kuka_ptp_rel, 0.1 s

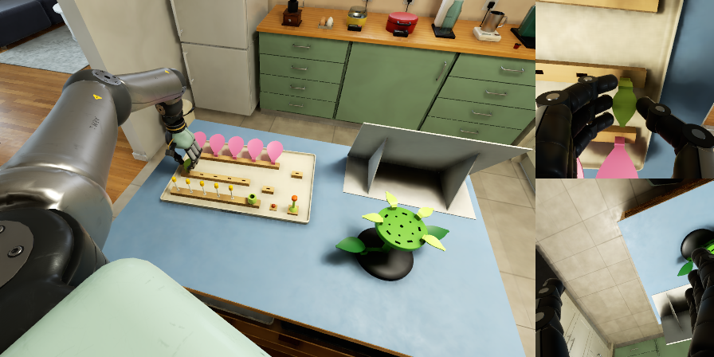R joints -11 146 20 102 -73 53 37, 464 -375 481, 0 0 -100, 0 100 0, 126, tips 0 -75 145, 23 74 147, 0 74 147, -23 74 147. L joints 86 55 -124 40 -62 26 16, 521 656 61, -1 0 -100, -39 92 0, 23, tips 0 21 144, 23 -16 146, 0 -20 146, -23 -18 146. Torso joints 851. Base. Head 34 48. Camera 121 45 716, 56 37 -74, 55 -83 0

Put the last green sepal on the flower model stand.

R: PTP_REL {A1 -0.06, A2 0.04, A3 0.02, A4 -0.06, A5 0.01, A6 0.02, A7 0.00}
L: PTP_REL {A1 0.03, A2 -0.10, A3 -0.08, A4 -0.27, A5 -0.11, A6 0.17, A7 -0.17}
L: GRIP(8.0)
